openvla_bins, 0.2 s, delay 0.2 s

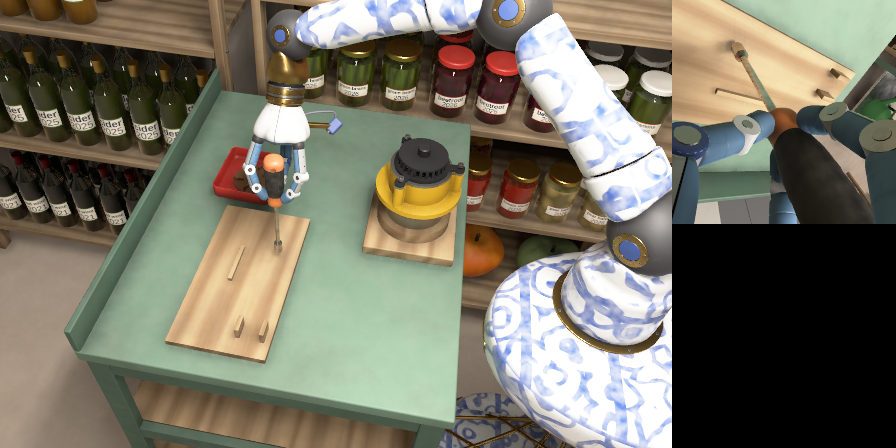R -99 -54 1008, -12 92 37, -16 35 -92, 20, tips 0 -16 146, 18 8 146, -17 8 146. Base. Camera 879, 3 -68 -73

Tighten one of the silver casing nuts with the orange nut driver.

128 131 131 128 128 128 10 128 128 128 128 128 128 128 128 128 128 128 128
